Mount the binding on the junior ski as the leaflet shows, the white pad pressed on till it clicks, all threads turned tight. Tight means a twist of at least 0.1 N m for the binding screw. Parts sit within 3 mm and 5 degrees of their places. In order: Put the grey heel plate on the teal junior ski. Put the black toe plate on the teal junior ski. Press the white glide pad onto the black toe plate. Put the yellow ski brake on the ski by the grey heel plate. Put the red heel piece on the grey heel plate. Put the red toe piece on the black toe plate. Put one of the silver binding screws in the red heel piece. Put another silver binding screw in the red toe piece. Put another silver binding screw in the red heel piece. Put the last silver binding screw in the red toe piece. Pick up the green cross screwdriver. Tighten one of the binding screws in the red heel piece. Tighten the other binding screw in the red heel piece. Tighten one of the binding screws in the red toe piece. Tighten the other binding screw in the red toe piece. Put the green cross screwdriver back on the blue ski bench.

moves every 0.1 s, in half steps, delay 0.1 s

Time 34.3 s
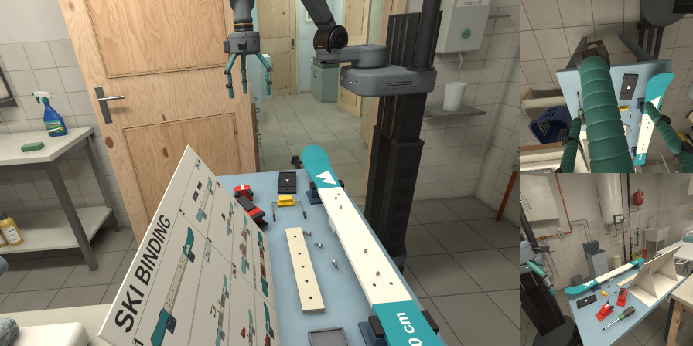C526 R486550507499600490575507566128e533454542

hold
B500503503
B500511512
B500523525
B500535537
B502545548
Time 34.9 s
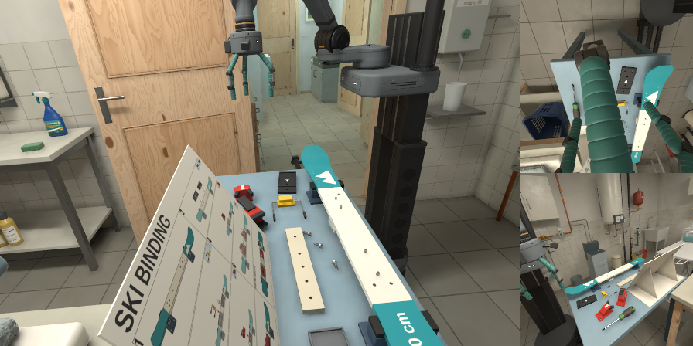C526 R489550495500599489571508570128e534454535

B504552556
B506558563
B509563567
B513565569
B516563569
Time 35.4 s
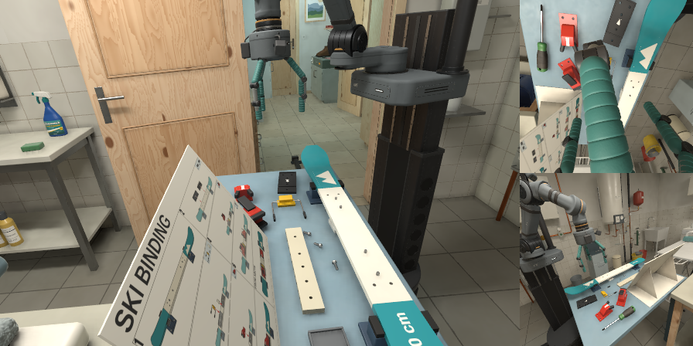C526 R509550435502600490553507584128e543454488

B518559566
B520554561
B520546554
B518537545
B515528535
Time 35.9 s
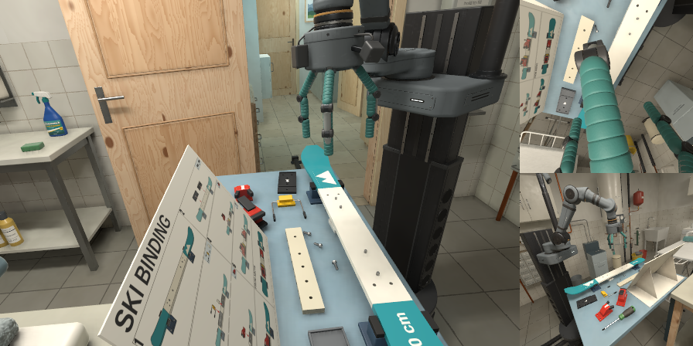C526 R537551376504600492531507595128e560454431

B510518523
B504508511
hold
hold
hold
